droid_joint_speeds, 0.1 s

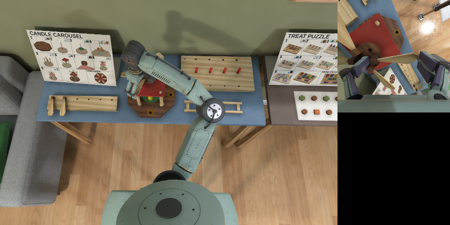R joints 32 109 -66 92 114 -112 8, 672 147 263, -3 2 -100, -87 49 3, 114. Torso joints 572. Base. Camera 202 3 1236, 33 1 -94, 2 -100 0

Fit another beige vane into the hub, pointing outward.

[-0.07, 0.08, 0.06, -0.17, 0.04, -0.11, -0.03, 0.05, -0.001, 0.000, 0.000, 0.00]
